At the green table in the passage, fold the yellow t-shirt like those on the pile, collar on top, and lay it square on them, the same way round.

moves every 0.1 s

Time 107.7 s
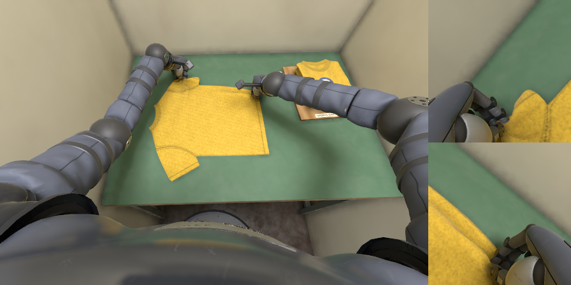C563 R545656379500600505502495600000t517547621i522560626m504557625r488553622l472555610e596579297 L469656403500600500469500405000t512449620i523445626m504441626r488450622l472448609e439605304 E508563

Rm500490496 Le514504497
Rl500499500
Ri497478491r500499500
Rm501490495
Rt502524486
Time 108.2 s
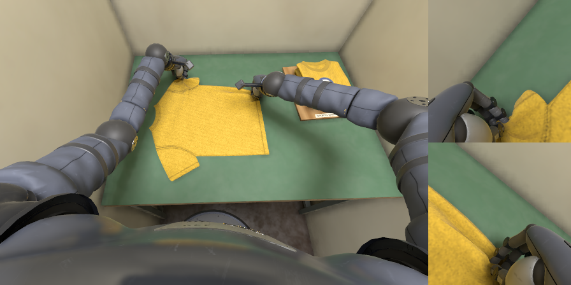C563 R545657379500600505502495600000t517548621i523560626m503557625r488552622l473554610e596579297 L469656403500600500469500405000t512449620i523445626m504441626r488450622l472448609e443607303 E508563

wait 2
R501500500 L500498499500499500500
R501498500 L500492499501499500500
R500496500 L500487498501499500500i497520491
R500495499 L500484496502498500500e490503496
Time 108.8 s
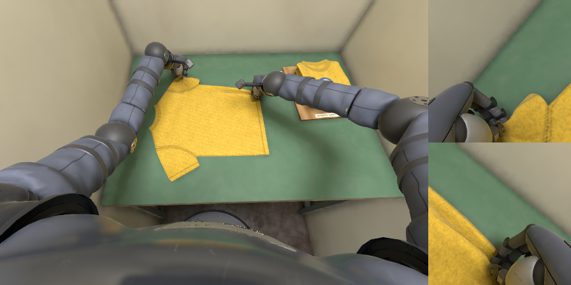C563 R546656378500600505502495600000t517547621i523560626m503556625r488552622l473554610e597578296 L469654402500600501470501405000t512449620i523445626m504441626r488450622l472448609e442608302 E508563

R500494498 L500483493502498499500e487504494
R500493498l500499500 L501483490501498499500
R500493498 L501482487502498500500t508478487
R500493498 L501481484502498500500
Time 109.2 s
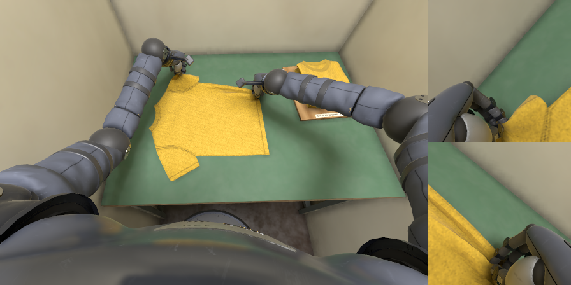C563 R546653377500600505502495600000t517548621i523559626m504554624r488552622l472553610e598577296 L469646398500600504474504404000t511449620i521445626m504441626r488450622l472448609e438610298 E508563

R500492497500499500500 L500482480502497499500
R500492496 L499483476502497499500
R500493495m501493497 L500486473502497500500
R499494495 L501488473502498500500
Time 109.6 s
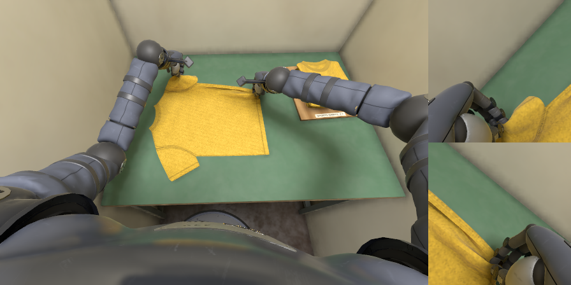C563 R546650376500600505501495600000t517548621i523559626m504554624r488552622l472553610e600575295 L469639388501600508478508403000t511449620i521445626m504442626r488450622l472448609e434616290 E508563

R500496496 L500493482
Ri497478491
Rr500499500 L500500500
hold
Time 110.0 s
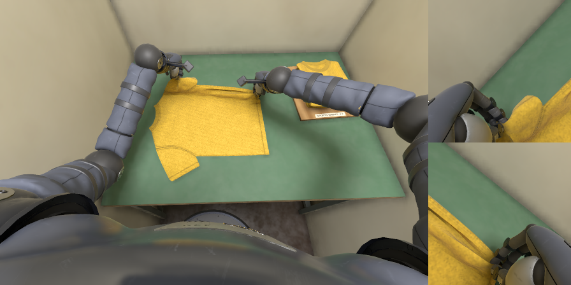C563 R546649375500600505501495600000t517548621i521559626m504553624r488551622l472553610e601575295 L469637384501600509479509403000t511449620i521445626m504442626r488450622l472448609e433618287 E508563

Rt503525486
hold
Rm501493496
Ri499477490m501492496
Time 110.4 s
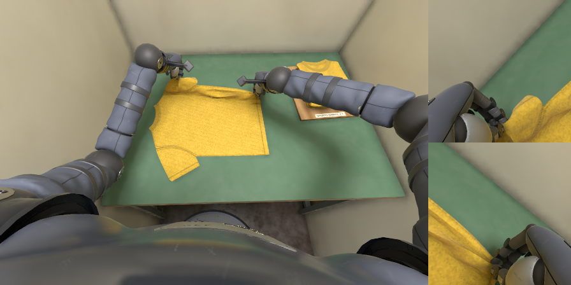C563 R546649375500600505501495600000t517548621i521560626m504554624r488551622l472553610e601575295 L469637384501600509479509403000t511449620i521445626m504442626r488450622l472448609e433618287 E508563

L500500500500499500500
L500500500
R500500500
hold
R500500501
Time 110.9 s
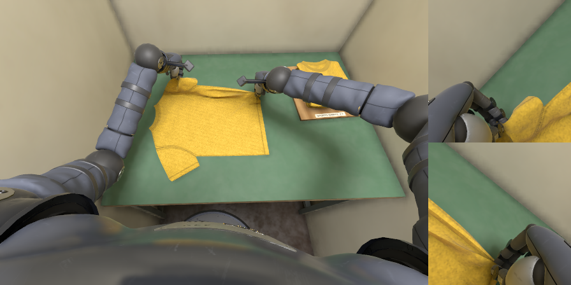C563 R546649375500600505501495600000t517548621i516560626m505553624r488551622l472553610e601575295 L469637384501600509479509403000t511449620i521445626m504442626r488450622l472448609e433618287 E508563

R500502503
R500504506
R500506507499500500500
R499508507
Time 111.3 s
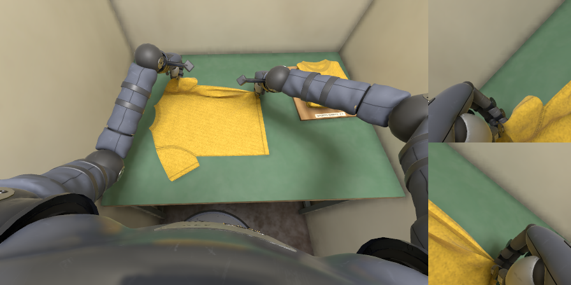C563 R546650377500600505501495600000t517548621i516560626m505553624r488551622l472553610e599576296 L469637384501600509479509403000t511449620i521445626m504442626r488450622l472448609e433618287 E508563

R500510506499499500500
R501511505499499500500
R500510504499500500500
R500508503499500500500i503477491
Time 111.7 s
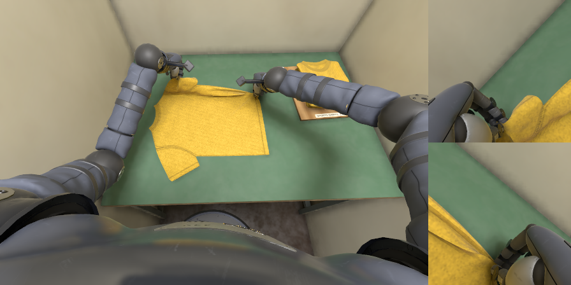C563 R546655379500600503500497600000t517548621i516560626m505553624r488551622l472553610e595578297 L469637384501600509479509403000t511449620i521445626m504442626r488450622l472448609e433618287 E508563

R500505503t501516492i503481493m500496498r500502500l500502500
R499502504t499498500i503491497m500503500r500507500l500505500e495498504
R500502505t498485503i503501499m500509501r500508500l500508500
R500501506t497485503i503500499m500507501r500508500l501506499
